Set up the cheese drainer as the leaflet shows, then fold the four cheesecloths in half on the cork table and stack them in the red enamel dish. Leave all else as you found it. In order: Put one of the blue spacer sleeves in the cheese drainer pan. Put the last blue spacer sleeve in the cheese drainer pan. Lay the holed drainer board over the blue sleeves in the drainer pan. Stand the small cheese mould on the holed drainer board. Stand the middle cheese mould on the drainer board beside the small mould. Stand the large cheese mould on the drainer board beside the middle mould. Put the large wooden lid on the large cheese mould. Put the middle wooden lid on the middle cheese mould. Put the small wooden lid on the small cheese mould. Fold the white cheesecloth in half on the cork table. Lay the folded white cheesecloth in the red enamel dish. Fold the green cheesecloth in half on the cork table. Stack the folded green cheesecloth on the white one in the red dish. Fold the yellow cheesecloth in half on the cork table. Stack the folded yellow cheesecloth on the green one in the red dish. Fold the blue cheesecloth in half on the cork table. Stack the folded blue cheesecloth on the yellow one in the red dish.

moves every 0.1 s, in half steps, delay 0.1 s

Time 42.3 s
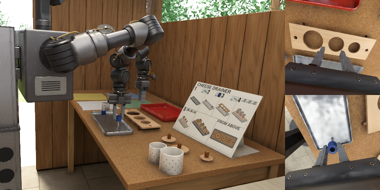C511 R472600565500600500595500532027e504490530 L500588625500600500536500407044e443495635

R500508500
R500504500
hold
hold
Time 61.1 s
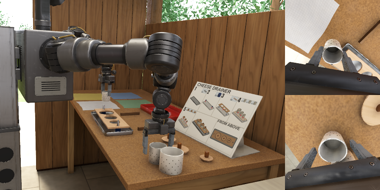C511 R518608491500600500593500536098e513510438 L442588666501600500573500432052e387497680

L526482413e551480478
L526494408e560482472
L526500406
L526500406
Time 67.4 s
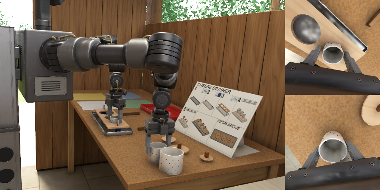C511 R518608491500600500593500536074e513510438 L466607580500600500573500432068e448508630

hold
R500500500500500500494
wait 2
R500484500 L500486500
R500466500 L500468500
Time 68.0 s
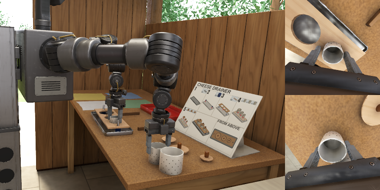C511 R519608491500600500593500536070e513510438 L466606580500600500573500432068e448508630

R498444501 L500446500
R498428501 L498432501500500500503e488442503
R496416506 L496424512e480434510
R491412516 L493422526
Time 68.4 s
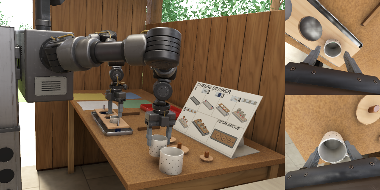C511 R518598491500600500593500536069e511505436 L466597580501600500573500432068e446500631

R476434542 L489442554501502502500
R462464568 L485466577501506502500
R456488584e530468587 L484482590498506501500
R453496589 L484488592498506501500
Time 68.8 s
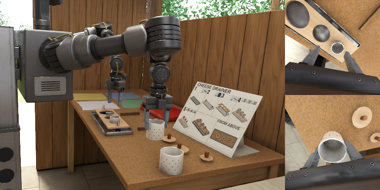C511 R514585498500600500593500536069e513497441 L464585589500600501572500431071e439491639

R452498585 L482490591500506500500
R451500584 L481490589500506500503
R452500585 L481488589500504500500
R451500588e508486609 L482488591500504500500e439488552
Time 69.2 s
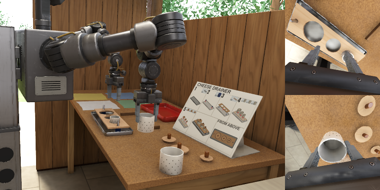C511 R505584516500600500593500536069e518493462 L461582608500600500569500428074e427489654

R453498587e501484607 L482490591502506499500
R452498585e496490605 L482490591502506499500
R452500585e491494604 L482488591501506502500
R454500585 L484488590501504502500
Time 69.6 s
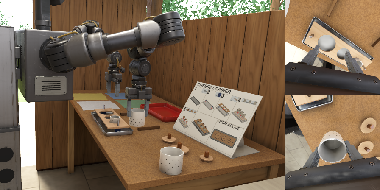C511 R495584534500600500593500536069e519490484 L457580627501600500566500425074e414487664

R453500587 L484488590500504500500
R453500587 L482490591500506500503
R453498587 L482488591500506500500
R452498585 L482488591502506499500
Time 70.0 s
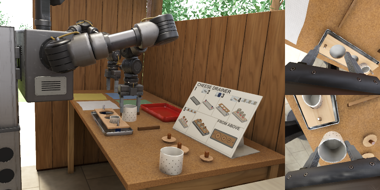C511 R485585552500600500593500536069e515490505 L454578645500600499563500423077e402487671

R452500585e460498589 L484488590502506499500
R452500585 L482490591e460494513
R453498587 L482488591500504500500
R452498585 L482488591502506499500
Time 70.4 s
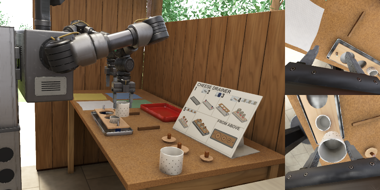C511 R475585569500600499593500536069e507490524 L450576664500600500560500420077e393487675

R454500585 L483488588502506499500
R454502585 L483488588500506500503
R454504585 L484488590500506500500
R454510580 L483490588
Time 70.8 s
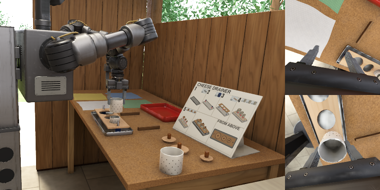C511 R466585587500600499593500536069e496492540 L447573682500600499557499418077e388487677

R467528558 L486490579503504501500
R481544533 L487492565503504501500
R494546513 L490492547
R501536502 L495494532502502499500
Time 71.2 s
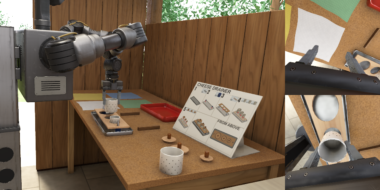C511 R459590600500600499593500536069e487497551 L443572699500600499554500416080e388488677

R501520497 L498496516
L498498507
hold
hold
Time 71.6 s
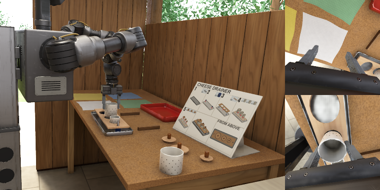C511 R458595600500600500593500536069e487500552 L443571704500600500554500416080e388488677

hold
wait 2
L501500497
hold
hold
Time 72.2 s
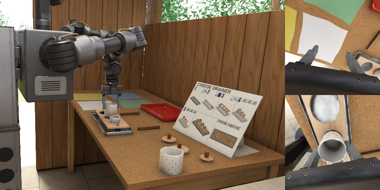C511 R458595600500600500593500536069e487500552 L443571703500600500554500416080e388488677

hold
R502500499
R503502501
R503506501
R502508499
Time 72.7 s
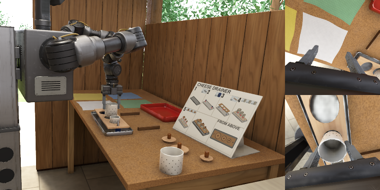C511 R459595600500600500593500536069e487500552 L443571703500600500554500416080e388488677

R502510499
R500510500
R500510500
R500510500
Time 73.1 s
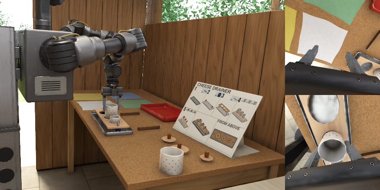C511 R459597600500600500593500536069e487502552 L443571703500600500554500416080e388488677

R500508500
R499508498
R499506498
hold
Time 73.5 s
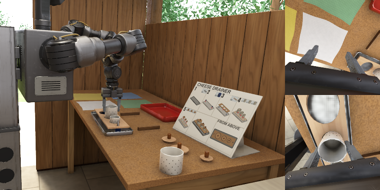C511 R459599600500600500593500536069e487503552 L443571703500600500554500416080e388488677

R500502500
hold
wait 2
R500502500
R500506500
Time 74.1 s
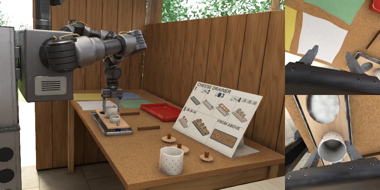C511 R459600600500600500593500536069e487504553 L443571703500600500554500416080e388488677

R499510498
R499514498
R500518500
R500518500
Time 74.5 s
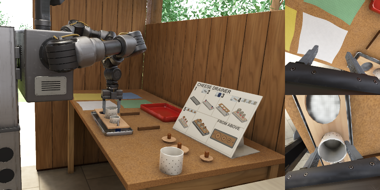C511 R459602600500600500593500536069e487505553 L443571703500600500554500416080e388488677

R500518500
R500514500
R500510500
R500506500
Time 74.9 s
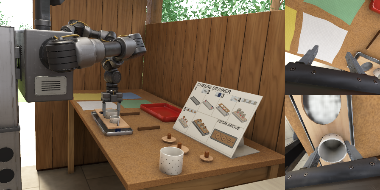C511 R459605600500600500593500536069e487508553 L443571703500600500554500416080e388488677

R499504498
hold
hold
R500502500500500500519
R499500498
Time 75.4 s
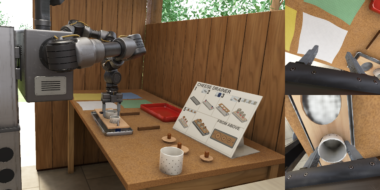C511 R459606600500600500593500536069e487508553 L443571703500600500554500416080e388488677

hold
R500498500
hold
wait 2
R499484498
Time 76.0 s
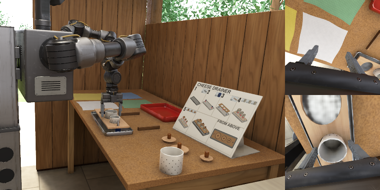C511 R459606600500600500593500536088e487508553 L443571703500600500554500416080e388488677

R499466498500500500503
R502444499
R504430494500500500505
R515432473
